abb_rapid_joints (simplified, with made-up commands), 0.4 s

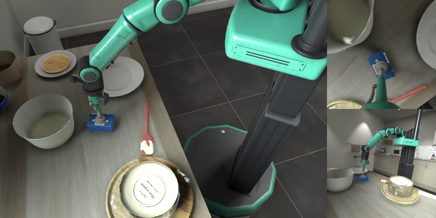R joints -35 95 4 35 -1 43 35, 529 330 43, 6 3 -100, 1 -100 -3, 0. Torso joints 889. Camera 54 778 870, 26 -57 -78, -91 -40 -1
MoveAbsJ [-35.1,95.1,3.8,35.0,-0.6,42.5,35.3], v10, fine, tool0;
g_MoveTo 0.0;
Set_torso [889.4];

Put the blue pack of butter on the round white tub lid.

MoveAbsJ [-37.8,79.9,10.2,48.4,-1.0,38.2,38.3], v200, fine, tool0;
